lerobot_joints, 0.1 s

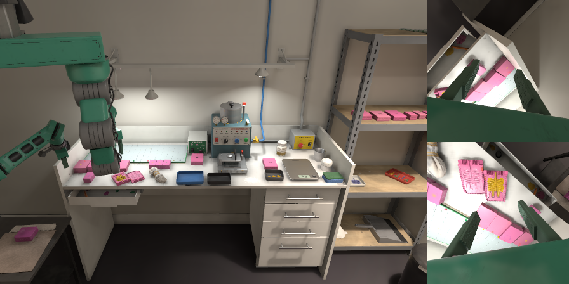R joints 4 -33 42 98 128 137 94, 342 -261 898, 0 0 -100, -51 86 0, 80. L joints -49 -33 46 92 123 106 118, 351 -18 915, 48 6 -88, 84 25 48, 72. Torso joints 452. Base. Camera -1082 -290 1633, 84 -32 -44, -36 -93 0
{"right_j1.pos": 4.1, "right_j2.pos": -33.3, "right_j3.pos": 42.0, "right_j4.pos": 98.4, "right_j5.pos": 128.1, "right_j6.pos": 136.8, "right_j7.pos": 93.7, "right_grip.pos": 77, "left_j1.pos": -48.8, "left_j2.pos": -32.9, "left_j3.pos": 45.5, "left_j4.pos": 91.8, "left_j5.pos": 122.6, "left_j6.pos": 106.4, "left_j7.pos": 117.8, "left_grip.pos": 69, "t1.pos": 452.1, "forward.pos": 0.0, "left.pos": 0.0, "turn_left.pos": 0.0}

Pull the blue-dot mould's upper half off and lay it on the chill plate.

{"right_j1.pos": -0.3, "right_j2.pos": -31.7, "right_j3.pos": 40.8, "right_j4.pos": 96.9, "right_j5.pos": 130.2, "right_j6.pos": 134.5, "right_j7.pos": 91.3, "right_grip.pos": 77, "left_j1.pos": -54.5, "left_j2.pos": -38.9, "left_j3.pos": 42.2, "left_j4.pos": 95.7, "left_j5.pos": 121.3, "left_j6.pos": 94.8, "left_j7.pos": 112.5, "left_grip.pos": 54, "t1.pos": 452.1, "forward.pos": 0.0, "left.pos": 0.1, "turn_left.pos": 0.0}
